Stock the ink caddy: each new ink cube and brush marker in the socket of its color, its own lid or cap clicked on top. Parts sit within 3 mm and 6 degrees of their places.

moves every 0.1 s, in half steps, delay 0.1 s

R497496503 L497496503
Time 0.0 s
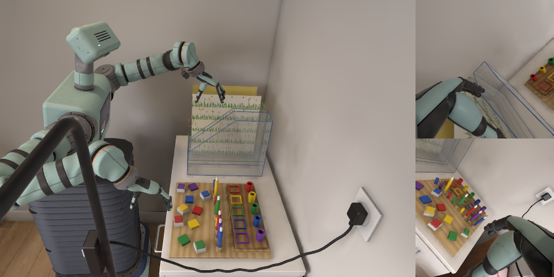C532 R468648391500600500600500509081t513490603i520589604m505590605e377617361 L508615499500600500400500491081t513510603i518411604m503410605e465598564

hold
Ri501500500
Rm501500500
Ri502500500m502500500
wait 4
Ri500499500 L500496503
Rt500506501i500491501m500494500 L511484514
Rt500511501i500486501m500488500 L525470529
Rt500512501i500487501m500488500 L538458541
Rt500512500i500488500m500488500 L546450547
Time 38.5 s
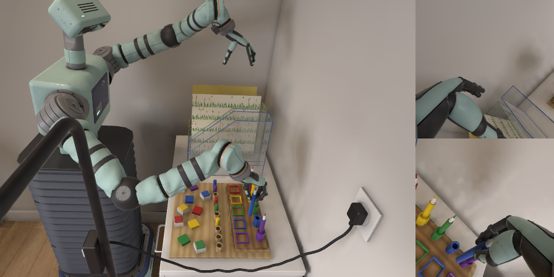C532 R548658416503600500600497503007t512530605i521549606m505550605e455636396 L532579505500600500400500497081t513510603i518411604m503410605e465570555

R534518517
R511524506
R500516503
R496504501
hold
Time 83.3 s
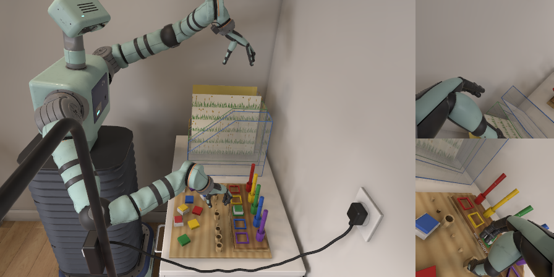C532 R512685432505600503591494542042t512512604i520566606m506567605e427646378 L532579505500600500400500497081t513510603i518411604m503410605e465570555

R397502506499452501500
R408502506500460500500
R433508506500474500500
R462512504499486501500
R483508503
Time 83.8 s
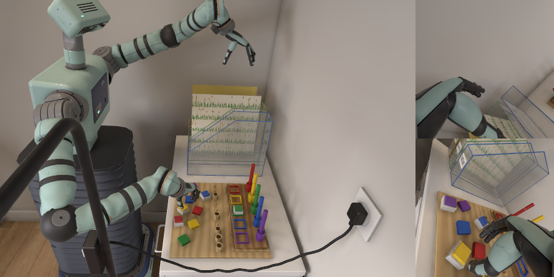C532 R489687434504600503570495571042t512512604i520566606m506567605e415641369 L532579505500600500400500497081t513510603i518411604m503410605e466570555

hold
hold
R496496501
R496496501
R499498501
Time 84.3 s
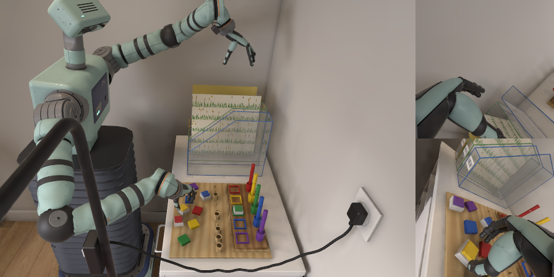C532 R488688434503600503569495572042t512512604i520566606m506567605e415641369 L533579505500600500400500497081t513510603i518411604m503410605e466570555

R499512501501500499500
R497524503t500504500i500497500m500497500
R497526503t500506500i500495500m500495500
R499520501500502500500i500494500m500495500
R497510503t500504500i500494500m500495500
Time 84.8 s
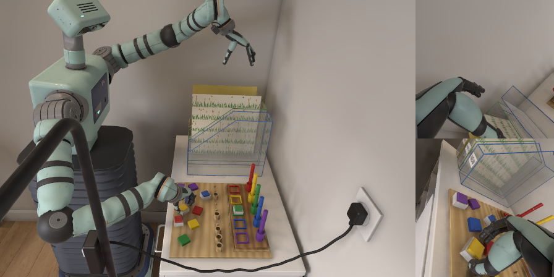C532 R488694434504600504569495572035t512516604i520563606m506564605e414644371 L532579505500600500400500497081t513510603i518411604m503410605e466570555

Rt500503500i500494500m500495500
R499496501t500501500i500499500m500495500
Ri500498500m500499500
Rt501506499i499497499m499499499
Rt501510498i499494498m499497498
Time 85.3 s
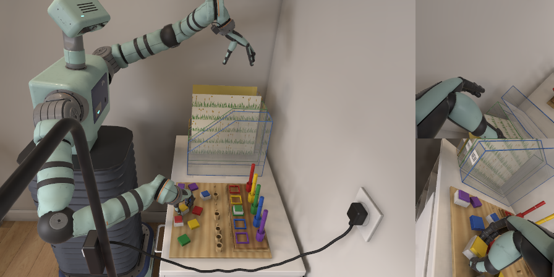C532 R488695434504600504570494571030t512517604i520559606m506560606e413645371 L532579505500600500400500497081t513510603i518411604m503410605e466570555

Rt501511498m500496498
R500496500t501511498i500494499m500495499
hold
hold
Ri499494499
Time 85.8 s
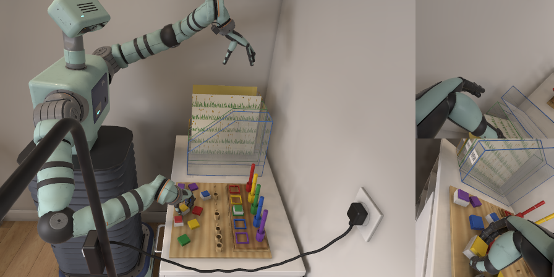C532 R488695434504600504570494571028t513518604i520558605m505559605e413645371 L532579505500600500400500497081t513510603i518411604m503410605e466570555

hold
R500490503
R507478504500502500500
R524472507500508500500
R547474513500516500500
R566480519500526500500
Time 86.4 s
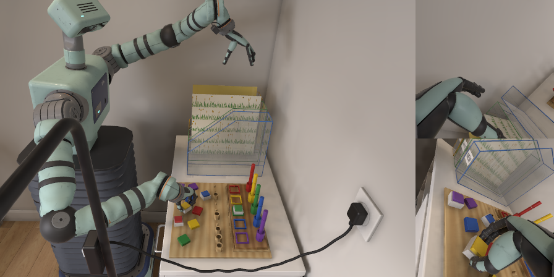C532 R491691434504600504572494569028t513518604i520558606m505559605e416644371 L532579505500600500400500497081t513510603i518411604m503410605e466570555

R582484524500538500500
R587486527499546499500
R589486525499550499500
R589484525499550499500
R589486525499548499500
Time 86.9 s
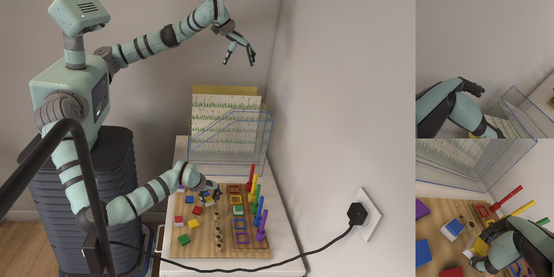C532 R516687441504600502594495535028t513518604i520558606m505559605e436651388 L533579505500600500400500497081t513510603i518411604m503410605e466570555

R585486524499542499500
R572488522499532499500
R552496516499522499500
R532504510500512497500
R516504504499506496500
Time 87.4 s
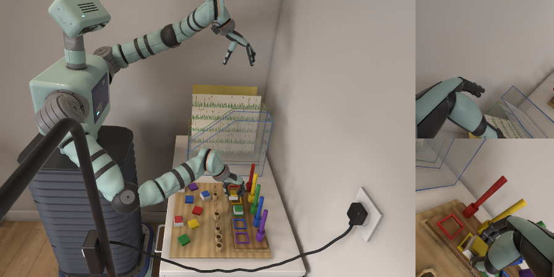C532 R536686446504600501600496505028t513518604i520558606m505559605e449650404 L533579505500600500400500497081t513510603i518411604m503410605e465570555

R504502501
hold
hold
hold
R499504501504502501500
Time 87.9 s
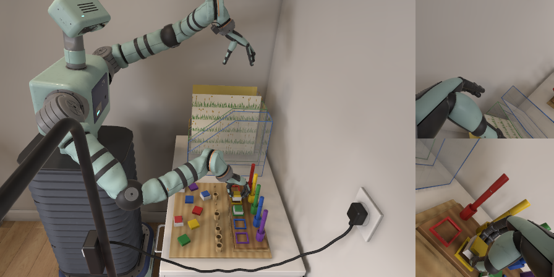C532 R538687446506600500600494503028t513518604i520558606m505559605e449651405 L532579505500600500400500497081t513510603i518411604m503410605e465570555

R499512501507502504500
R499514501506502503500
R497512500t500508498i499496499m500497499
R497506500t500503500i500499500m500499500
Rt500499500i500501500m500501500
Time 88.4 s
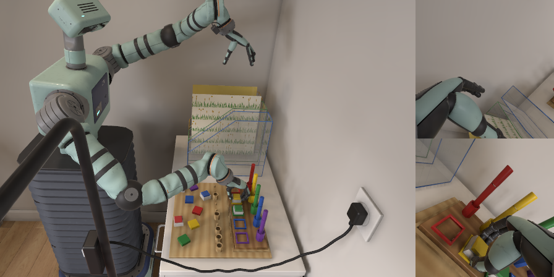C532 R538691446504600504600496501028t512518604i520558606m505559605e449652405 L532579505500600500400500497081t513510603i518411604m503410605e465570555

Rt500499500i500501500
Rt500498500i500502500m500502500
Rt500498500i500503500m500503500
Rt500497500m500503500
Rt500498500i500503500
Rt501500500
hold
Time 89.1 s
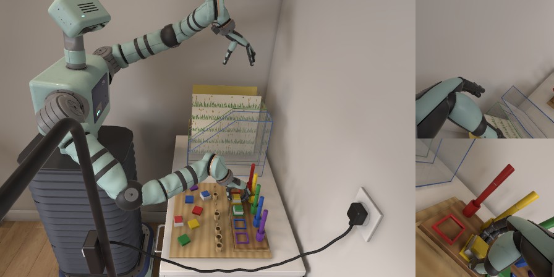C532 R538691446504600504600496501037t512514604i520564606m505563605e449652405 L532579505500600500400500497081t513510603i518411604m503410605e465570555

hold
R491480503500502500500
R484464504500510500500t500498500i500502500m500503500
R469468508500524500500t500497500i500503500
R453478512499540501500m500503500
R449488514497550500500
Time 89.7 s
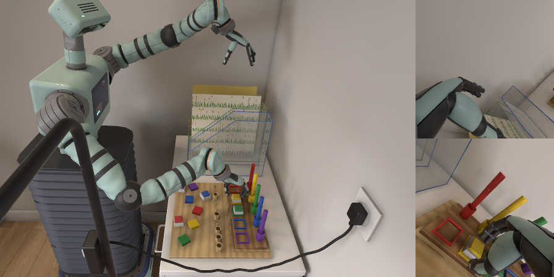C532 R533686447504600503599497488040t513513604i520566606m505566605e446655407 L533579505500600500400500497081t513510603i518411604m503410605e465570555

R449494514497556500500
R449500514496558501500
R452500514496558501500
R452500514496558501500
R450502512496558501500
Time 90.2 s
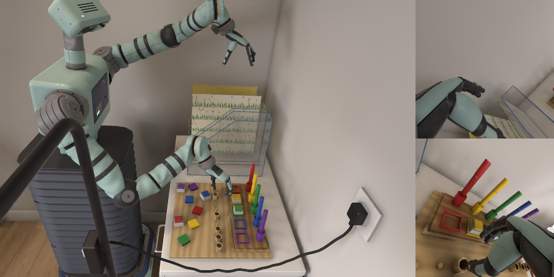C532 R521685450504600500583496444042t513512604i520567606m505567605e441664421 L532579505500600500400500497081t513510603i518411604m503410605e465570555

R449502514496552501500
R452504514496544501500
R462508509497532500500e480506545
R473512507497520500500e488504520
R487508504
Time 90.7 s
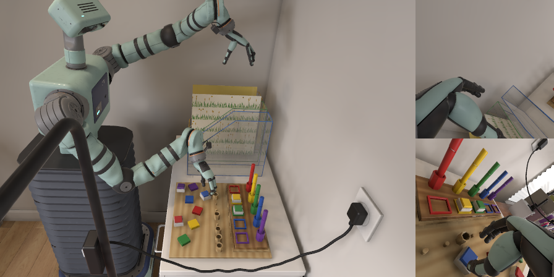C532 R508687453503600496549495413042t513512604i520567606m505567605e432670442 L532579505500600500400500497081t513510603i518411604m503410605e465570555

hold
R497498500
hold
R497500500
R497512500
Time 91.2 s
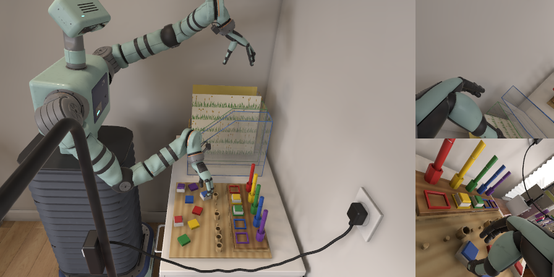C532 R507689453502600495547495412042t513512604i520567606m505567605e432670442 L532579505500600500400500497081t513510603i518411604m503410605e465570555

R497524500t500504500i500497500m500497500
R497526500501502499500t500506500i500495500m500495500
R497520500i500494500m500495500
R499510499500500500500t500505500i500494500m500495500
Rt500504500i500494500m500495500
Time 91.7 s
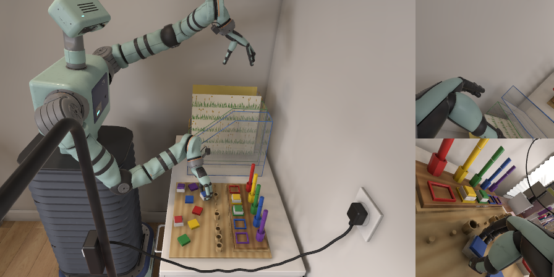C532 R507695453503600495547495412031t513517604i520561606m505561605e431671440 L532579505500600500400500497081t513510603i518411604m503410605e465570555

Rt500499500i500493500m500495500
Rt500501500i500498500m500499500
R497492500t500506499i499497499m500498499
R500470497500498500500t501512498i499496499m500497499
R507450490500494500500t501513497i499495498m500496498
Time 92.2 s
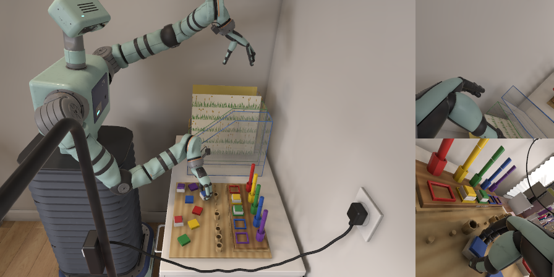C532 R507694453502600495547495412029t512517605i520558606m506559605e431671440 L533579505500600500400500497081t513510603i518411604m503410605e465570555

R524450471500478500500e527486459
R543462450500462500500t501512497i499493498m500494498e536482411
R552474438500450500500t501512498e537474383
R552484436500442500500
R549486438501440499500
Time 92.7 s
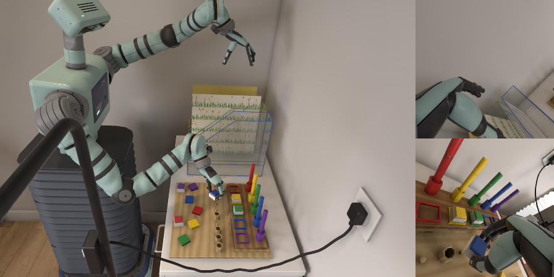C532 R517684441503600496573495431028t513518604i520558605m506559605e438667425 L533579505500600500400500497081t513510603i518411604m503410605e466570555

R547486443503438500500
R547488443501438501500
R549492441501440499500
R550502440501444499500
R547512443501454499500
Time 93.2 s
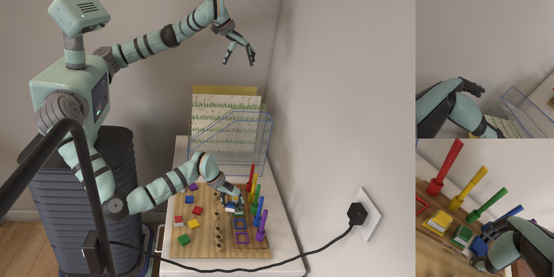C532 R533683423504600499599496487027t513518605i520558605m506559605e442650393 L532579505500600500400500497081t513510603i518411604m503410605e465570555

R536518457501470499500
R520520475500484497500
R507512490500494497500
hold
hold
